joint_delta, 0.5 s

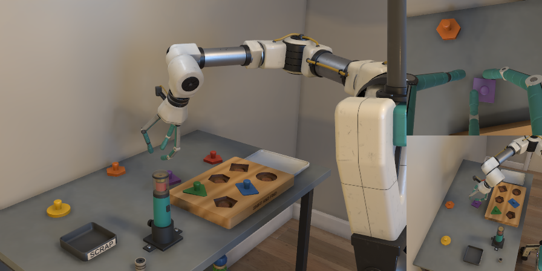R joints 101 31 -91 91 -114 83 13, 698 -86 883, 46 -10 -88, -62 -75 -24, 32, tips 0 -22 199, 19 11 200, -20 11 199. Torso joints 251. Base. Camera -184 850 1425, 57 -74 -36, -80 -61 0

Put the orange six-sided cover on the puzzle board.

R466380527193515386255499t500500500i500500500m500500500 B500500500
